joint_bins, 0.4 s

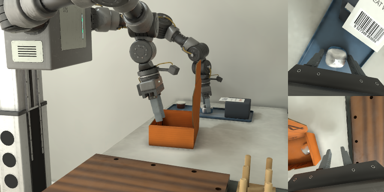R joints 103 25 -118 118 -65 -15 2, 501 -185 146, 26 0 -97, -1 -100 0, 30. L joints 88 39 -126 65 -47 6 -46, 623 455 26, 16 4 -99, 21 -98 0, 75. Torso joints 776. Base. Camera 679 -1144 410, -23 95 -20, 97 23 0

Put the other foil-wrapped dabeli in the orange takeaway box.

128 128 128 128 128 128 128 70 128 128 128 127 128 128 128 160 128 128 128 128
